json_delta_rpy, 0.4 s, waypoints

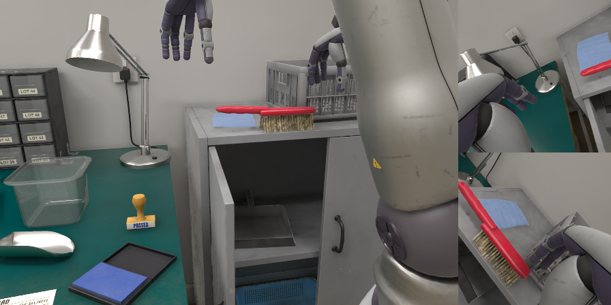R 521 -131 1040, 7 -11 -99, 100 -4 8, 79, tips 17 6 137, 27 100 139, 6 101 138, -16 100 134. L 517 241 1121, 0 0 -100, -100 0 0, 106, tips 17 12 136, 28 -115 137, 6 -116 138, -18 -116 134. Camera -154 553 1157, 82 -48 -31, -51 -86 -1

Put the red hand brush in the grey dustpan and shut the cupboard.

{"right": {"position": {"x": 54.9, "y": 64.3, "z": -24.2}, "rotation": {"roll": -6.6, "pitch": -8.7, "yaw": -3.4}, "grip": 0.68, "thumb": {"thumb_x": 0.0, "thumb_y": 4.4, "thumb_z": 0.1}, "index": {"index_x": -0.3, "index_y": -3.3, "index_z": -1.0}, "middle": {"middle_x": 0.0, "middle_y": -5.1, "middle_z": 0.0}, "ring": {"ring_x": -0.2, "ring_y": -1.6, "ring_z": 0.0}}, "left": {"rotation": {"roll": -0.1, "pitch": 0.0, "yaw": 0.0}}}
